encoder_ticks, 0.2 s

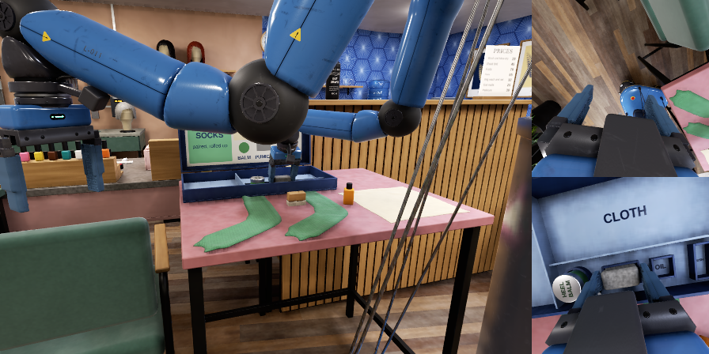R joints 10 3 90 -12 -77 37, 504 -336 42, 24 -24 -94, -72 -70 0, 69. L joints 18 22 93 0 -114 -18, 528 365 181, 0 0 -100, 0 -100 0, 94. Torso joints 767. Base. Camera 67 591 309, 46 -85 -25, -88 -47 0
2163,2085,3074,1914,1169,2466,69,2257,2294,3105,2048,746,1839,94,767,0,0,2048

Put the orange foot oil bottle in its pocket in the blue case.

2162,2084,3117,1915,1127,2458,78,2258,2294,3105,2048,745,1839,94,767,0,0,2048
